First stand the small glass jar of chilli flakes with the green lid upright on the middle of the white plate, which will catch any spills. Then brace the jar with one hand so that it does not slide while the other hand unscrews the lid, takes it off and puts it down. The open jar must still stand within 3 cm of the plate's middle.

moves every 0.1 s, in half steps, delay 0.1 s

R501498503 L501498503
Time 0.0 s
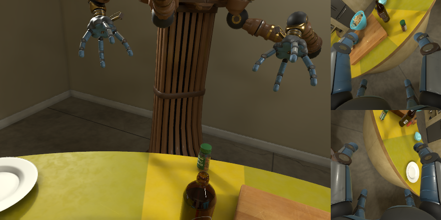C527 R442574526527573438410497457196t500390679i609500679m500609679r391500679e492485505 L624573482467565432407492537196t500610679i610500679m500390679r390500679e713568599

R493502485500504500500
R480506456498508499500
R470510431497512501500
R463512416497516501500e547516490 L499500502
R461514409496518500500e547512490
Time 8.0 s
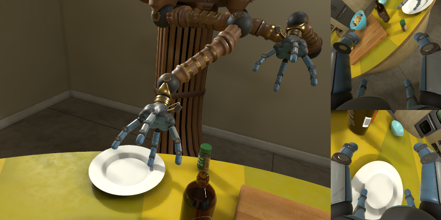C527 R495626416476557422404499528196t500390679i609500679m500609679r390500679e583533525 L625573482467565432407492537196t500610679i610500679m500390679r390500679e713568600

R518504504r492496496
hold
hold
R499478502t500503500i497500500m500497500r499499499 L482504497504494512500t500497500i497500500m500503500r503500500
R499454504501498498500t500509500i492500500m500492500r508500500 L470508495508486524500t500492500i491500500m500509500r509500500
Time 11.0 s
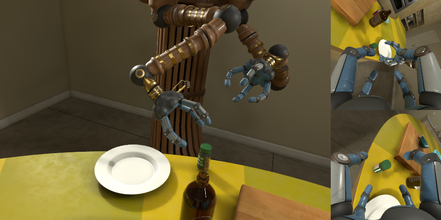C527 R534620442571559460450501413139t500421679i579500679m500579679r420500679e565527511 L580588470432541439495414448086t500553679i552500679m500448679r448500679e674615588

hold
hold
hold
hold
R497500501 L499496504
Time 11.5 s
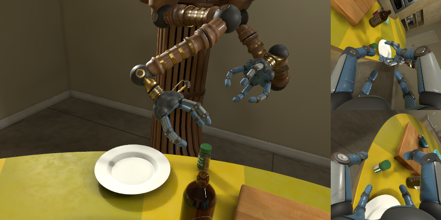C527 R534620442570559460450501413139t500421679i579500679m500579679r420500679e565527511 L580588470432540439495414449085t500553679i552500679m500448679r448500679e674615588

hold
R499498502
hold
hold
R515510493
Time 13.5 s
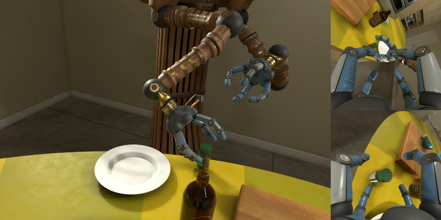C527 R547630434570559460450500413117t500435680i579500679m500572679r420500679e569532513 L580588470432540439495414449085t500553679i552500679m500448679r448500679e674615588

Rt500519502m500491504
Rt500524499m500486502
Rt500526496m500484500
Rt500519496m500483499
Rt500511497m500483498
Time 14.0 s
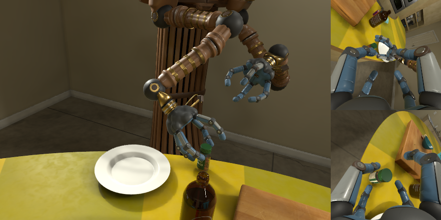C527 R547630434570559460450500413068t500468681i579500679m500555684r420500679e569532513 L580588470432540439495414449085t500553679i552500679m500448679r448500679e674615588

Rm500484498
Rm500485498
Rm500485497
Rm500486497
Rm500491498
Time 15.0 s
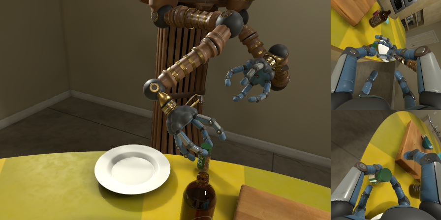C527 R547630434570559460450500413034t500472680i579500679m500525680r420500679e569532513 L580588470432540439495414449085t500553679i552500679m500448679r448500679e674615588

Rt500513494m499487493
hold
hold
hold
hold
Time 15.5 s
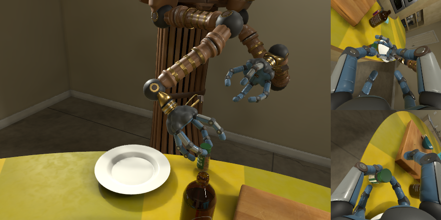C527 R547631434570559460450500413033t500473679i579500679m499526680r420500679e569532513 L580588470432540439495414449085t500553679i552500679m500448679r448500679e674615588

R499476502 L491502501
R497454503 L482508497501498503500
R489434500500502500500e500462504 L470512495504498506500
R477426500500506500500e495454502 L462514494504498506500
R450432496499512502500e488458498 L452518491504498506500
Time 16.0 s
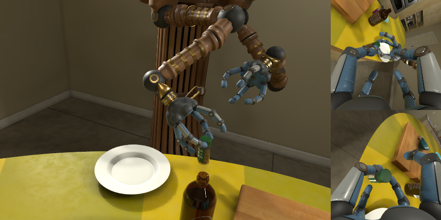C527 R545620433570559459449500414033t500473679i579500679m498526680r420500679e570527514 L576590469431540439498415447085t500553679i552500679m500448679r448500679e672616587

R426452494501516503500e473474486 L445522488505498508500
R407474491502518501500e457494471 L439526486507498509500
R400490488500518500500e452504467 L433528484507496509500
R400498488500518500500e451510467 L432530483507496509500
R402498489500518500500e450510469 L431530485507496511500
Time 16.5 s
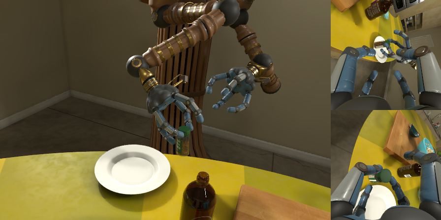C527 R525611431562560450437500422033t500473679i579500679m498526680r420500679e562520510 L562596465430539440505419442085t500553679i552500679m500448679r448500679e663619583

R403496492500520500500e449508470 L433528486507496511500
R403496492498520499500e448508472 L435528486507498511500
R403498492497520501500e448514472 L437526485507498511500
R407504491499518502500e450516475 L437528485507496509500
R420516492500516500500e449518477 L439526486507496509500
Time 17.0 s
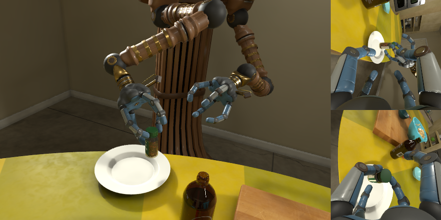C527 R495612426551560438423500436033t500474679i579500679m498526680r420500679e548522502 L541605459427536442515425436085t500553679i552500679m500448679r448500679e651620578

R434530495498516499500 L445524488507496509500
R456540498497512501500 L450520490505498508500
R474548501 L456518492504498508500
R489546502500504500500e484534492 L462516492504498508500
R497538503500502500500e485524494 L466514494504498506500
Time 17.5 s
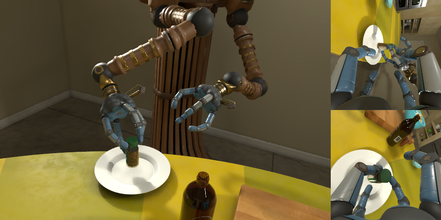C527 R481623424545559433418500443033t500474679i579500679m498526680r420500679e537530497 L526612455426534442522430431085t500553679i552500679m500448679r448500679e641621574

R501526503 L470512495502498505500e476496489
R500518504 L475508497503498503500
R500508504 L487502500501498503500
hold
L501498503
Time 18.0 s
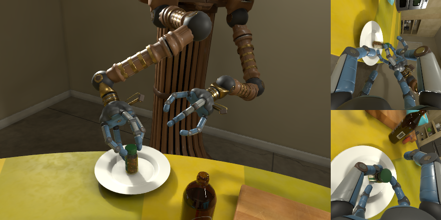C527 R480629424545559433417500444033t500474679i579500679m499526680r420500679e535534496 L519615453425533442525433430085t500553679i552500679m500448679r448500679e636620572

hold
Rt500488500m500509499
Rt500488496
Rt500488496
Rt500484498m500510499
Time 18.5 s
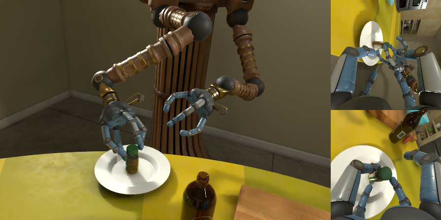C527 R480629424545559433417500444048t500464677i579500679m499532678r420500679e535534496 L519615453425533442525433430085t500553679i552500679m500448679r448500679e636621572

Rt500488502m500512500
Rt500492503m501513501
Rt500499502m501509501
Rt500501501
hold
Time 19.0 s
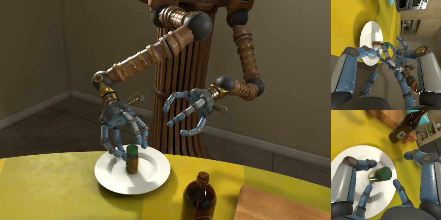C527 R480629424545559433417500444075t500452678i579500679m500546679r420500679e535534496 L519615453425533442525433430085t500553679i552500679m500448679r448500679e636621572

hold
hold
hold
R503496503
R505496504
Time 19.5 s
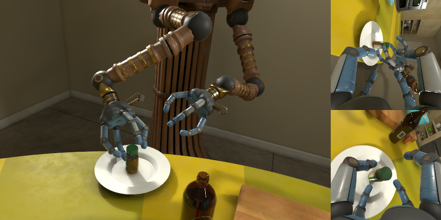C527 R480629424545559433417500444075t500452679i579500679m500547679r420500679e535534496 L519615453425533442525433430085t500553679i552500679m500448679r448500679e636621572

hold
hold
hold
R501486503509504499500
R502474501520506499500
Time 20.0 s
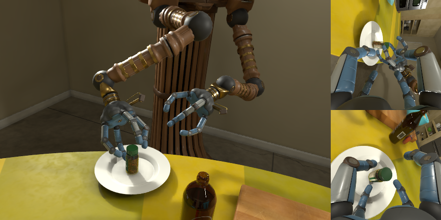C527 R481629424545560434417501444075t500452679i579500679m500547679r420500679e535534496 L519615453425533442525433430085t500553679i552500679m500448679r448500679e636621572

R502472501527508497500
R502478501530510499500
R503482499532512499500
R503482499532512499500
R503482499532512501500
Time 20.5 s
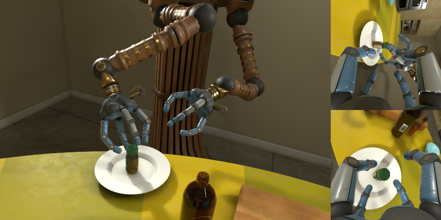C527 R481624424541573446413514453075t500452679i579500679m500547679r420500679e539526498 L519615453425533442525433430085t500553679i552500679m500448679r448500679e636621572

R502482501532512501500 L497500501
R504482500531514503500e505488504 L481512489
R504482500530514505500 L464526472
R503482499530516505500 L449536460
R501484498530516505500 L441542452
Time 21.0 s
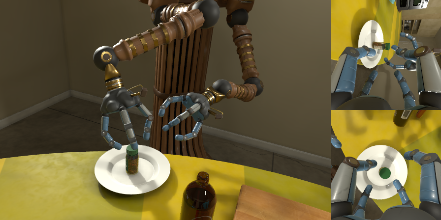C527 R481620424533589468407525473075t500452679i579500679m500547679r420500679e541522499 L514619448425533443525433430085t500553679i552500679m500448679r448500679e633619569

R503484499528516506500 L435546452
R504484500528516506500 L436542453
R506484500529516509500e491510495 L440536454498500499500
R504484500529516509500 L444532456
R503482497526516510500 L450528462
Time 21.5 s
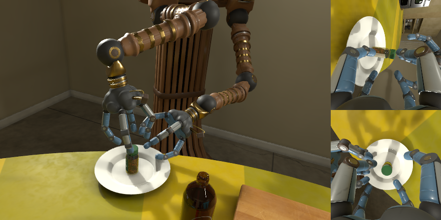C527 R481617424524597489403523495075t500452679i579500679m500547679r420500679e542523499 L496631434424533443524433429085t500553679i552500679m500448679r448500679e617608557

R504484500526516510500 L454524468
R509484499528518510500 L461518473
R507486498526518512500 L465514479r498499500
R506492500514510507500 L470510483
L481508489
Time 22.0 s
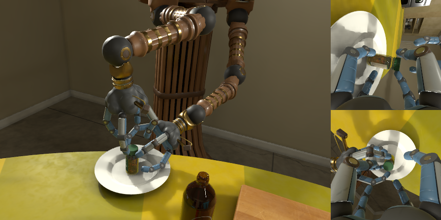C527 R482613423513599510402512515075t500452679i579500679m500547679r419500679e539528497 L485638425424532444524433429085t500553679i552500679m500448679r448500679e598598551

L492504499
L498500506500498500500i501499500
L504498506
Li502498500
hold
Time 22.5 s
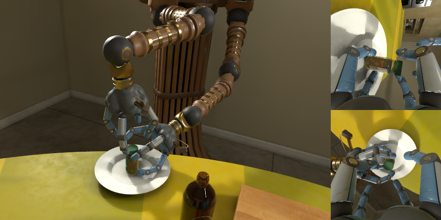C527 R482613423513599511402511515075t500452679i579500679m500547679r420500679e538529497 L482639424425533443524433430085t500553679i551501679m500448679r447500679e591594551

Li503498500
R501500503t500505500i495500500m500495500r505500500 Lt500495500i495499500m500505500r505500500
R501502503t500511500i489500500m500489500r511500500 L505498508
R501504503t500511500i488500500m500489500r512500500 Lt500495500i495499500m500505500r505500500
R503504503t500505500i488500500m500495500r512500500 L503498510t500495500i495499500m500505500r505500500
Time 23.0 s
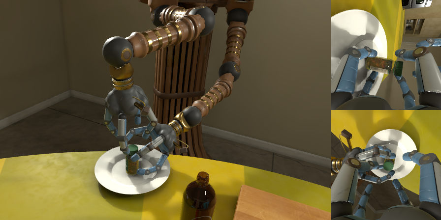C527 R482614423513599511402512515062t500459679i573500679m500541679r426500679e538529497 L483640423425533443524433430077t500548679i547501679m500452679r451500679e591594551

R503504503t500503500i488500500m500497500r512500500 L503500510t500495500i495499500m500505500r505500500
R501504503i488500500r512500500 L503500510t500495500i495499500m500505500r505500500
R500504504i488500500r512500500 L504498508t500495500i495500500m500505500r505500500
R500504504i487500500m500499500r512500500 L504498506t500495500i495500500m501500500r505500500
R501504503i487500500r513500500 L504498508t500495500i500499500m501499500r505500500
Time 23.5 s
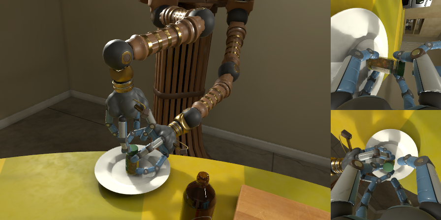C527 R482616423513599511402512515053t500464679i557500679m500536679r442500679e538530497 L482641424425533443524433430066t500542679i541500679m499457679r457500679e590594551

R501504503i487500500r513500500 L504496508t500495500i501499500r505500500
R501504503i487500500r513500500 Lt500495500r505500500
R501504503t500501500i498500499m500498499r502500499e485500494 Lt500498500r501500500
Rt500504499i496500498m500494498r504500498e487502495 Lt500498499i494499498m500506498r505500498
Rt500499500i497500500m499500500r503500500 Lt500495497i489499496m500511496r509500496
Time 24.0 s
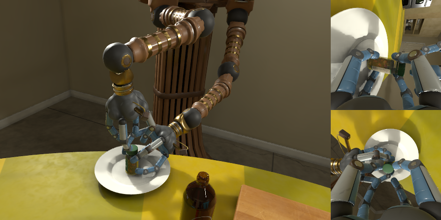C527 R482618423513599511402512515052t500464679i540500679m500536679r459500679e538531497 L482641423425533443524433430061t500536679i540501679m500456679r461500680e589594551

R502498505t500499500m500501500 Lt500493496i486499495m500514495r513500495
Ri497500501m500503501r503500501 Lt500493497i488499496m501512496
Ri499500499m501500500r501500499
R501504503t500504499i495500498m500495499r505500498 Li489498496m502510497
R501516503500502500500t500500501i499500500m500501500r503500500
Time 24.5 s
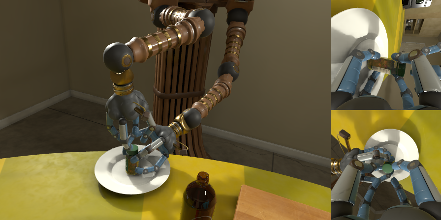C527 R482618423513599511402512515051t500465678i537500679m500535678r462500678e538531497 L482641424425533443524433430057t500535678i537502678m499459678r463500679e589594551

R501526503r502500501
R501528503t500498501m500503501
R501524503499500497500
R501520503
R501512503 Lm503509497r511502495
